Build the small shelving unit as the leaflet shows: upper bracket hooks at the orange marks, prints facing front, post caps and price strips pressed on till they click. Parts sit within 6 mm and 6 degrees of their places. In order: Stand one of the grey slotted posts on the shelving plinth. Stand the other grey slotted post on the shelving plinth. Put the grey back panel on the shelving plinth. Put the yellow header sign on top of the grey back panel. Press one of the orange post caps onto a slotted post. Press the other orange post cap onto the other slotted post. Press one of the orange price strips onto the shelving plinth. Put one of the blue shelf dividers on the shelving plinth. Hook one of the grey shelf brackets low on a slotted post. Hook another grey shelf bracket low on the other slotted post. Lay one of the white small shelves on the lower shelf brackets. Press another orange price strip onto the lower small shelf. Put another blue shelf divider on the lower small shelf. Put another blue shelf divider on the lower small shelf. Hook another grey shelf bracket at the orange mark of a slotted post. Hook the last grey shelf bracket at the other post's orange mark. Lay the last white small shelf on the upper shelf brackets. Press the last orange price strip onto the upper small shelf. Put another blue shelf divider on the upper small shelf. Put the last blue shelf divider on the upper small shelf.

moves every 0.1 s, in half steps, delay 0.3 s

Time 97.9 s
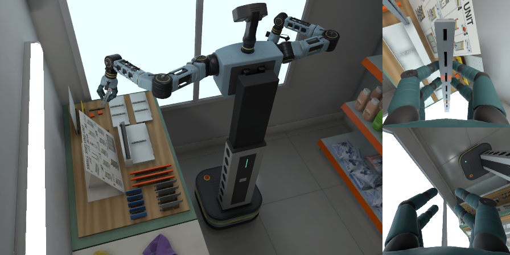C547 R631815718487599503478499403030t519477631i519524631m481523631r481476631e698764668 L398810598470594485405471510013t519514630i519485630m481486630r481515630e476758560

L535504531464532517500e495486509
L528506530464532517500
L522506528466532516500
L516506524466530516500
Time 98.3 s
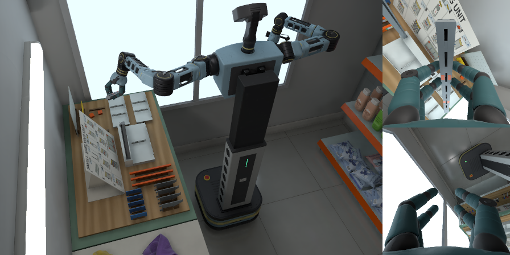C547 R632815718487599503478499403030t519477631i519524631m481523631r481476631e698764668 L405811603457586472412467533013t518514630i519485630m481486630r481515630e477754560

L511506521466530516500
L507506521464530517500
L504506520464532517500
L501506519464532517500
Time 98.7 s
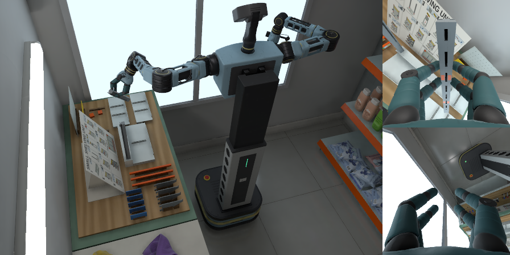C547 R632815718487599503478499403030t519477631i519524631m481523631r481476631e698764668 L408812607444574464423468555013t518514630i519485630m481486630r481515630e475752562

L500506520464532517500
L499506518464530517500
L499506518464530517500
L501506517466530516500e481504523
